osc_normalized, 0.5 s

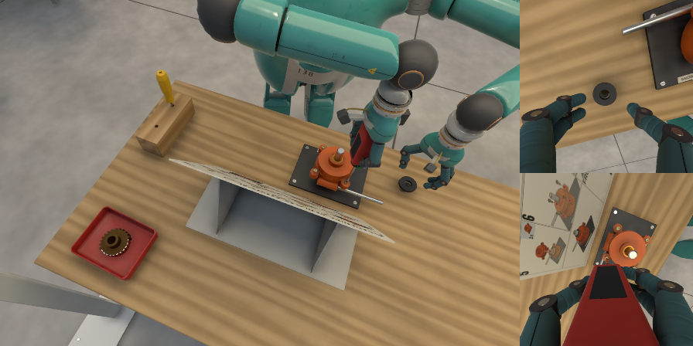R 476 29 200, 1 2 -100, -100 2 -1, 35, tips 0 -25 144, 12 28 146, -12 28 146. L 466 217 84, -1 1 -100, -71 -71 0, 57, tips 0 38 146, 12 -36 146, -12 -37 147. Base. Camera 822 -228 727, -50 5 -87, 4 100 3

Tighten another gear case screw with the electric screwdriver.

[0.001, -0.002, -0.026, 0.000, 0.000, 0.000, 0.67, 0.000, 0.000, 0.000, 0.000, 0.000, 0.000, 0.000, 0.000, 0.000, 0.000, 0.000, 0.000, 0.000, 0.000, 0.000, 0.08, 0.000, 0.000, 0.000, 0.000, 0.000, 0.000, 0.000, 0.000, 0.000, 0.000, 0.000, 0.000]
